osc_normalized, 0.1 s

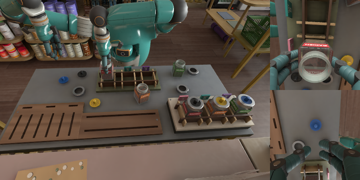R 343 -327 182, 0 1 -100, -100 2 0, 15, tips 0 -17 145, 12 16 146, -12 16 147. L 376 -103 130, -1 -1 -100, 100 -2 -1, 55, tips 0 36 145, 12 -36 147, -12 -36 147. Base. Camera 916 -33 595, -63 9 -77, 10 99 4

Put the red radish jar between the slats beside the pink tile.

[0.000, 0.000, 0.000, 0.000, 0.000, 0.000, 0.77, 0.000, 0.000, 0.000, 0.000, 0.000, 0.000, 0.000, 0.000, 0.000, -0.003, 0.000, -0.016, 0.000, 0.000, 0.000, 0.36, 0.000, 0.000, 0.000, 0.000, 0.000, 0.000, 0.000, 0.000, 0.000, 0.000, 0.000, 0.000]
